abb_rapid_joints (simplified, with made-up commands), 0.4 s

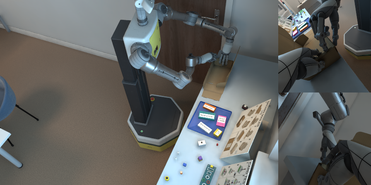R joints 45 -6 -103 59 -42 -57 125, 496 303 845, 48 40 -78, 72 33 61, 18, tips 15 30 133, 16 82 135, 7 47 76, -11 45 67. L joints 28 43 -30 77 80 -82 -83, 578 364 826, 2 13 -99, 16 98 13, 21, tips 27 -89 115, 32 -124 127, 6 -129 136, -20 -123 130. Torso joints 863. Base. Camera 620 -1324 2587, -29 54 -79, 94 29 -15
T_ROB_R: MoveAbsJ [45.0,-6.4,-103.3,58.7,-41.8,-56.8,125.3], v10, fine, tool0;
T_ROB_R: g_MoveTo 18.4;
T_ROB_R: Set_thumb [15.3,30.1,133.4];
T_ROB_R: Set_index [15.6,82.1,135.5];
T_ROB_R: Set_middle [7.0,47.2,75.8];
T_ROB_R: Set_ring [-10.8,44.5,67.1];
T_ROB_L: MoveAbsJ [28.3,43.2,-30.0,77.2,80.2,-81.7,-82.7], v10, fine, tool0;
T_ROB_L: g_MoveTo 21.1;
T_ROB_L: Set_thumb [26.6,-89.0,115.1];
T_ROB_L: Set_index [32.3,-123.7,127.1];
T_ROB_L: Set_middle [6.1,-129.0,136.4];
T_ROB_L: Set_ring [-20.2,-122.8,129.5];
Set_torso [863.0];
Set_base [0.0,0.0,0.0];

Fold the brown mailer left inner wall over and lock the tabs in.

T_ROB_R: MoveAbsJ [44.9,-6.8,-103.2,57.4,-40.3,-55.5,125.0], v20, fine, tool0;
T_ROB_R: g_MoveTo 3.5;
T_ROB_R: Set_thumb [14.3,31.1,133.4];
T_ROB_R: Set_index [16.9,68.0,133.7];
T_ROB_R: Set_middle [7.1,47.3,75.2];
T_ROB_R: Set_ring [-10.8,44.5,66.7];
T_ROB_L: MoveAbsJ [28.7,42.5,-30.4,75.6,79.9,-81.2,-83.6], v20, fine, tool0;
T_ROB_L: g_MoveTo 1.6;
T_ROB_L: Set_thumb [27.6,-93.9,110.7];
T_ROB_L: Set_index [31.0,-113.8,130.4];
T_ROB_L: Set_middle [6.0,-119.5,139.0];
T_ROB_L: Set_ring [-18.9,-113.3,132.6];
